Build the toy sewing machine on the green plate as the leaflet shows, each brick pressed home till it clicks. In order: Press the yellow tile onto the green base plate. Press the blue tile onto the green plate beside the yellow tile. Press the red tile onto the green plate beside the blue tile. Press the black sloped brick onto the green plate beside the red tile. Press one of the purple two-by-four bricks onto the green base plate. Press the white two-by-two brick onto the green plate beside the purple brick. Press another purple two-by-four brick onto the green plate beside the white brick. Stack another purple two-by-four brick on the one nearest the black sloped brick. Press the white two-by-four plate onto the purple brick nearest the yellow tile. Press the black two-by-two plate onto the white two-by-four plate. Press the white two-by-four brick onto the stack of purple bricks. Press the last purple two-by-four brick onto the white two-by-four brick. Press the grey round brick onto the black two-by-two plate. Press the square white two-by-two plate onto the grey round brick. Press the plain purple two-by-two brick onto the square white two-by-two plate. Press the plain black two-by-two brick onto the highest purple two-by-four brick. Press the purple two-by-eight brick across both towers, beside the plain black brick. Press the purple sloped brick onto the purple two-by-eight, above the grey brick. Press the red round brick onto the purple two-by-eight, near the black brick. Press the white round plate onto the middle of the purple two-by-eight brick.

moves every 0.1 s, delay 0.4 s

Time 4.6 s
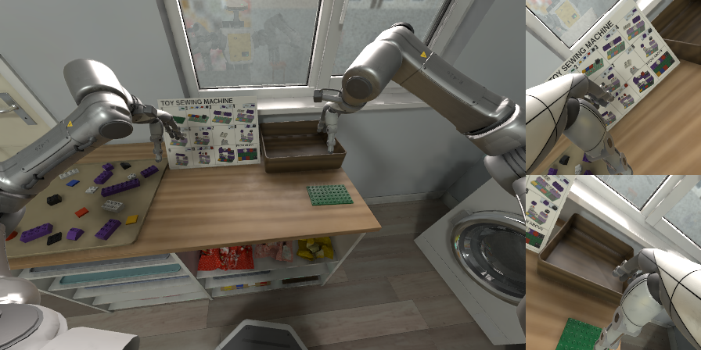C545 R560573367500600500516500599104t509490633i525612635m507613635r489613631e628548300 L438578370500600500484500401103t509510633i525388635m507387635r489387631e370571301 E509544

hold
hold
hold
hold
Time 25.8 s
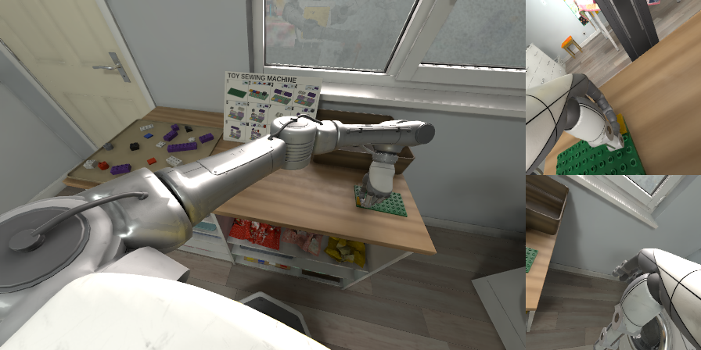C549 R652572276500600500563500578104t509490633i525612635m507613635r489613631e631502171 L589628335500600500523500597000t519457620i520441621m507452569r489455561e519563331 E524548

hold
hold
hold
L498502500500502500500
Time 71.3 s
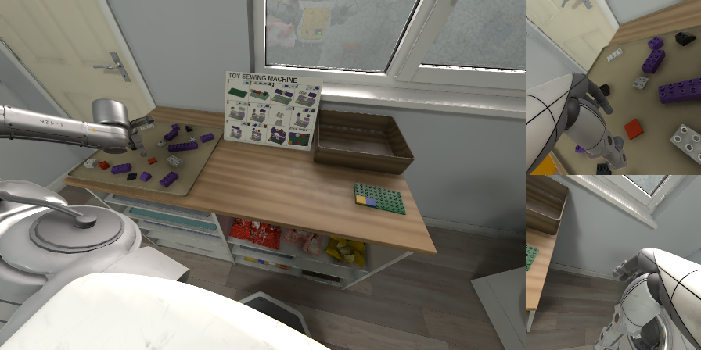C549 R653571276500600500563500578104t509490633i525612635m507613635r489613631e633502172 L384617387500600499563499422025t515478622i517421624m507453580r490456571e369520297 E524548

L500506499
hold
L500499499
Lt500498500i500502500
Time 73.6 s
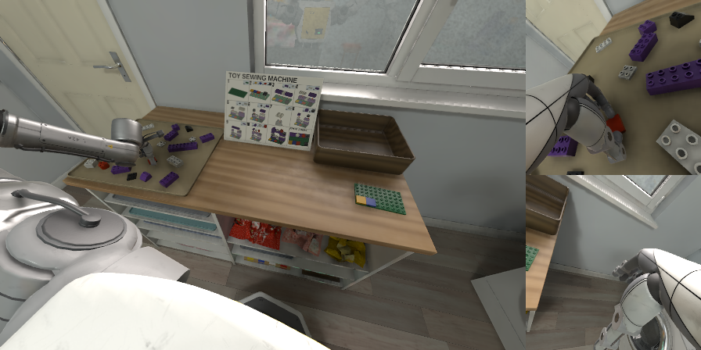C549 R653571276500600500563500578104t509490633i525612635m507613635r489613631e633502171 L384631389500600500563500422013t516471622i518430624m507453573r489456565e370527304 E524548

L531469503500504500500
L543469505500506500500t500492498i501507497m500500498r500499498
L548472505500507500500t501491498i502508497m500500497r500499498
L551478501500507500500
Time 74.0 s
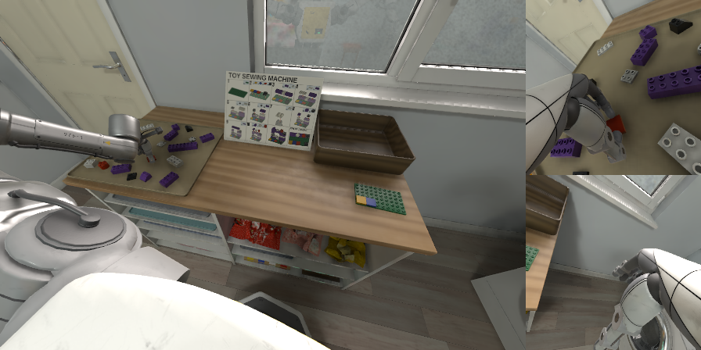C549 R653571276500600500563500578104t509490633i525612635m507613635r489613631e633502171 L385626389500600500562500422013t516470622i518429624m507452573r489455565e370525302 E524548

L553483497500507500500t500491498i501509497m500499497r500499498
L555488494500508500500e508507519
L555493491499508500500e510507522
L555496489499507500500e513509525
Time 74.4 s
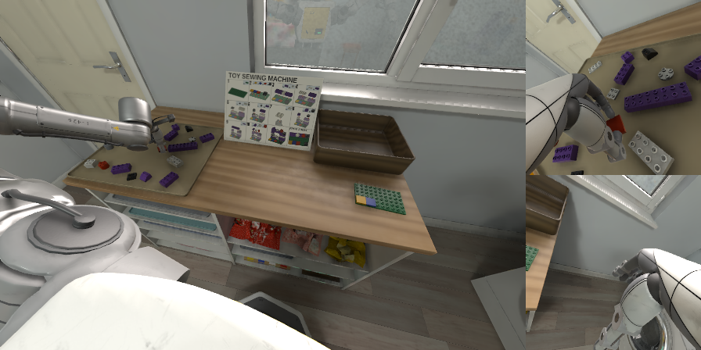C549 R653571276500600500563500578104t509490633i525612635m507613635r489613631e632502171 L403614391500600500555500417013t516470622i518429624m507452570r489454563e370524303 E524548

L554499487500507500500
L554500486500507499500
L554502485500507499500
L554503484500507500500
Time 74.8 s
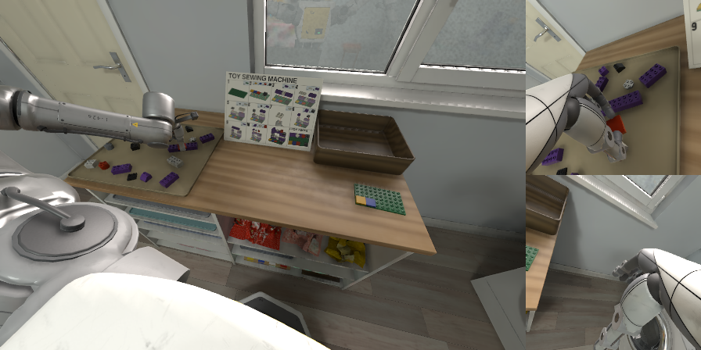C549 R653572276500600500563500578104t509490633i525612635m507613635r489613631e632502171 L426611389500600500546500411013t516470623i518430624m507451568r489453561e373527310 E524548

L554504484500508500500t501491497r500500499
L553504484499508499500e529516532
L553504483499507499500e531515532
L553504483500507500500t500491497e537516533
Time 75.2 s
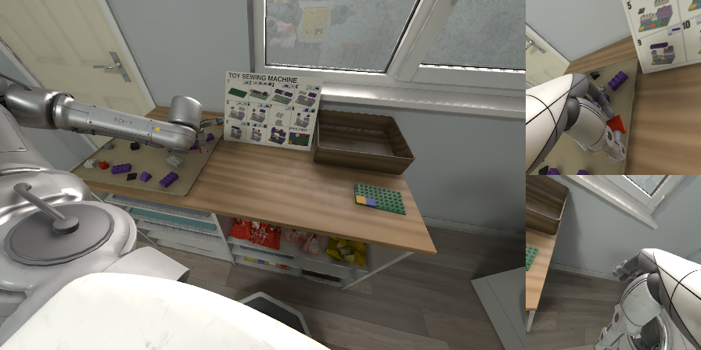C549 R653571276500600500563500578104t509490633i525612635m507613635r489613631e632502171 L449611383500600500537500407013t516470623i518430624m507451568r489453561e380532321 E524548

L553505482500507500500t500491497
L553504483500507500500t500491497
L553504483500507499500t500491497
L553503482500508499500t500492497e546513525
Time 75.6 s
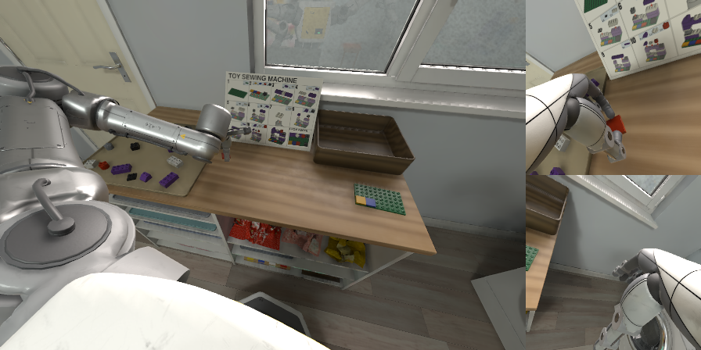C549 R653572276500600500563500578104t509490633i525612635m507613635r489613631e632502171 L472613376500600500527500404013t516470623i518430624m507451568r489453560e391539335 E524548

L553503482500508499500t500492498
L552503482500507500500t500492498
L552503482500507500500t500491498
L552503482500507500500t500491497e553510513
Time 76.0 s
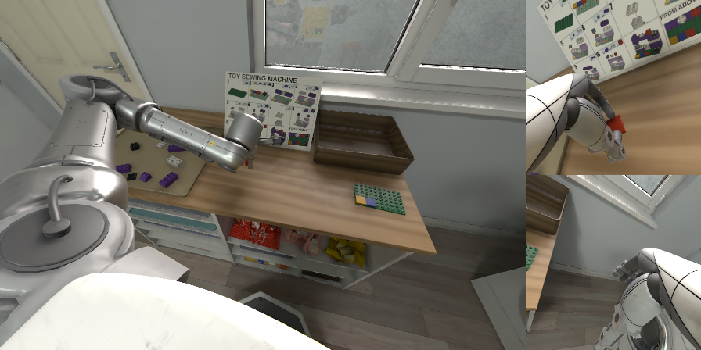C549 R653572276500600500563500578104t509490633i525612635m507613635r489613631e632502171 L494615369500600500517500401013t516470622i518429624m507451568r489453560e408547347 E524548

L552502483500507499500t500491497e553508509
Re502503501 L552502482500507499500t500491497e552507506
L552502482500508499500t500491498e552507503
L552503482500508500500t500491498e552508500
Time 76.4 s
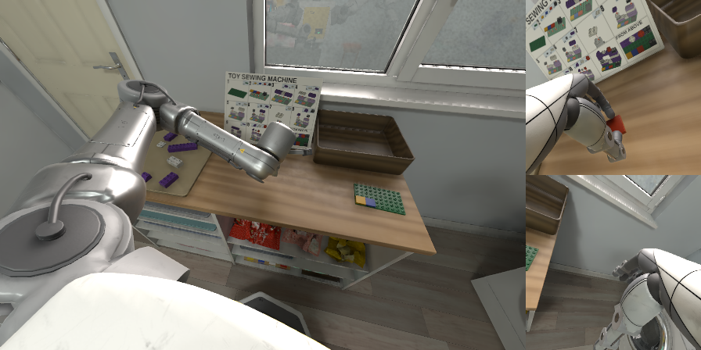C549 R653572276500600500563500578104t509490633i525612635m507613635r489613631e632502171 L517617362499600500506500400013t516470623i518430624m507451568r489453560e429553355 E524548

L552500482500507499500t500491498e551506497
L551502481500507499500t500491497e551505494
L551501482500507499500t500491497e548504492
L552501482500507499500t500491497e549503489
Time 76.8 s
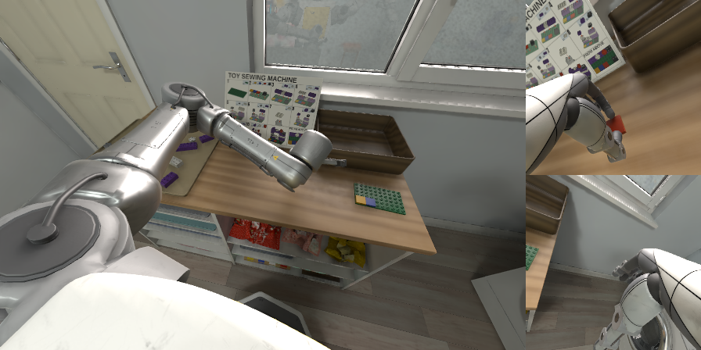C549 R652572276500600500563500578104t509490633i525612635m507613635r489613631e632502171 L539618355499600500495500400013t516470623i518430624m507451568r489453560e452556358 E524548

L552501482500507499500t500491497i502509496e546503487
L552501482500508499500t500492497e547501484
L552501482500508499500t500492497
L551501482501506499500t500491497
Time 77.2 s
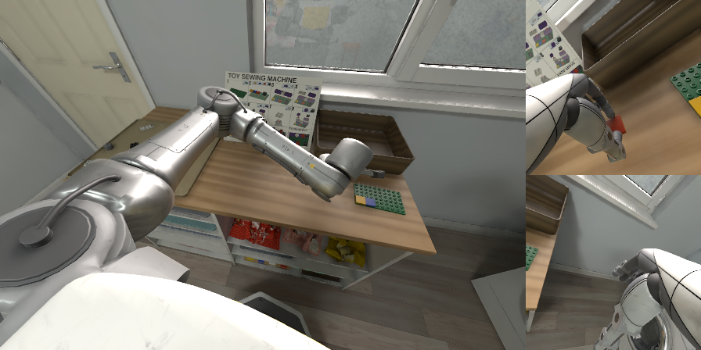C549 R652572276500600500563500578104t509490633i525612635m507613635r489613631e631502171 L561619347499600500486500401013t516470623i518430624m507451568r489453560e473557356 E524548

L549501483501505498500t500491498
L544503485t500491498e538503477
L538506487t500491498e534503477
L529509490500500499500t500491497
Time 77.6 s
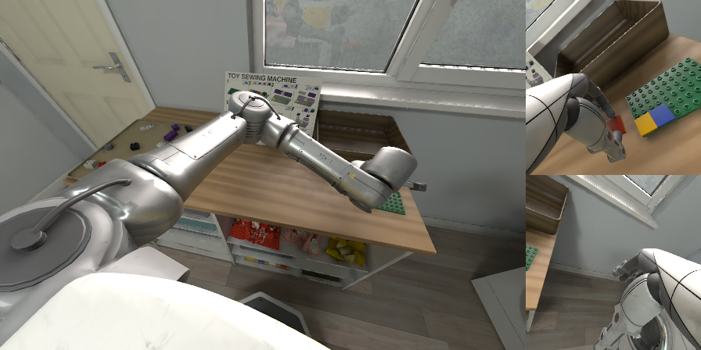C549 R652572276500600500563500578104t509490633i525612635m507613635r489613631e631502171 L584620339498600500475499403013t516470622i518430624m507451568r489453560e493558350 E524548

L521511493t500491497
L511512496t500491497
L504509498t500491498
L500505500t500491498
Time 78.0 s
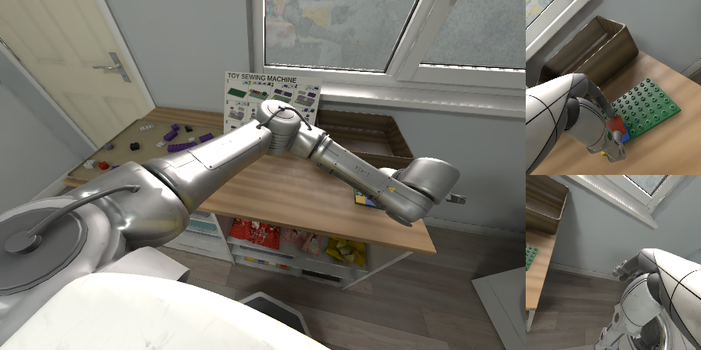C549 R652572276500600500563500578104t509490633i525612635m507613635r489613631e631502171 L602622333499600500472500404013t516470623i518430624m507451568r489453560e509559340 E524548

Lt500491498
Lt500491497
Lt500491497
Lt501491497
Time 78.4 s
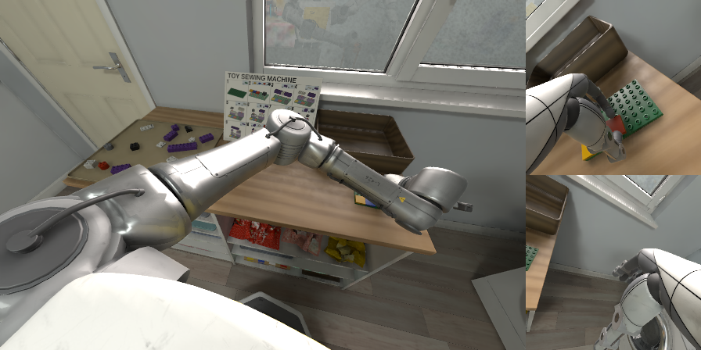C549 R652572276500600500563500578104t509490633i525612635m507613635r489613631e631502171 L607626332499600500472500404013t516470623i518430624m507451568r489453560e515562335 E524548

Lt501491497
Lt501491497
Lt501491498
L498498499t501491498
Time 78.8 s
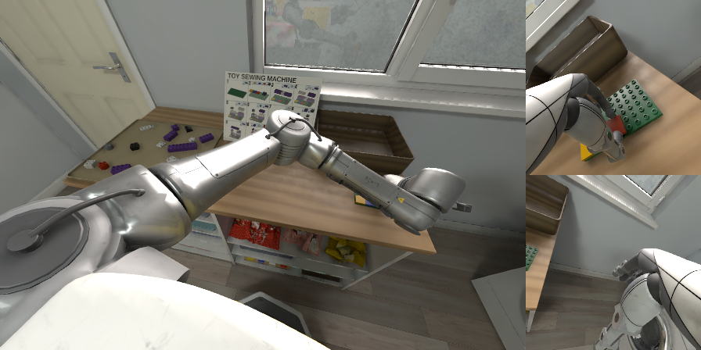C549 R652572276500600500563500578104t509490633i525612635m507613635r489613631e631502171 L607627332500600500472500404013t516470623i518430624m507451568r489453560e515563335 E524548

L497498500t501491498
L497499500t501491497i501508497
hold
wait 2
L498500501499497497500
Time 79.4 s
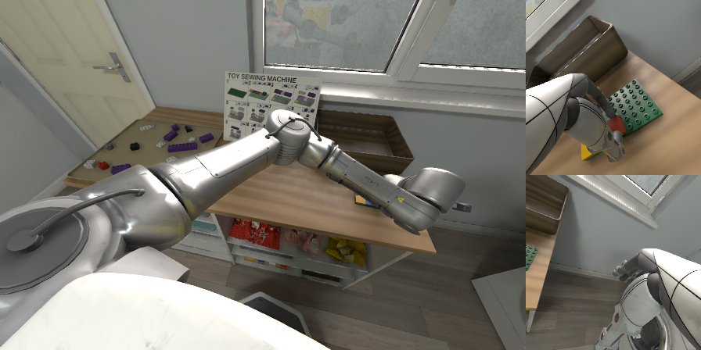C549 R652572276500600500563500578104t509490633i525612635m507613635r489613631e631502171 L607627332500600500472500404013t516470623i518430624m507451568r489453560e514563335 E524548

L496502502499495494500
L496503501
L498503500500499498500
L499505499
